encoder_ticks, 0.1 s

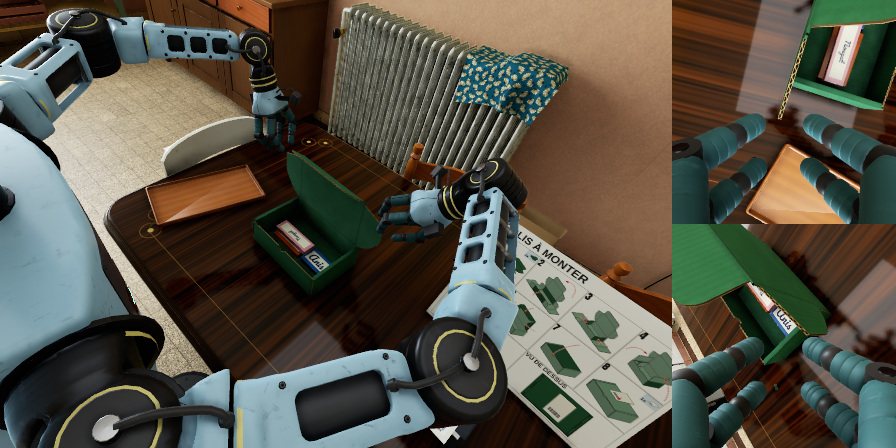R joints 84 32 -77 59 -64 88 -107, 570 -121 231, -15 58 -80, 66 -54 -52, 26, tips 19 -21 131, 19 21 131, -19 21 131, -19 -22 131. L joints 101 51 -101 79 -70 76 -136, 571 251 213, 10 -29 -95, -95 -31 0, 25, tips 19 21 131, 19 -21 131, -19 -21 131, -19 20 131. Torso joints 671. Base. Camera 125 -350 715, 53 44 -72, 73 -67 13
3005,2413,1177,2724,1325,3049,830,26,19,-21,131,19,21,131,-19,21,131,-19,-22,131,3192,2624,897,2945,1249,2908,499,25,19,21,131,19,-21,131,-19,-21,131,-19,20,131,671,0,0,2048

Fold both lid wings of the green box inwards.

3027,2410,1156,2766,1258,3036,758,26,19,-21,131,19,21,131,-19,21,131,-19,-21,131,3178,2614,898,2932,1249,2896,483,26,19,21,131,19,-21,131,-19,-21,131,-19,21,131,671,0,0,2048
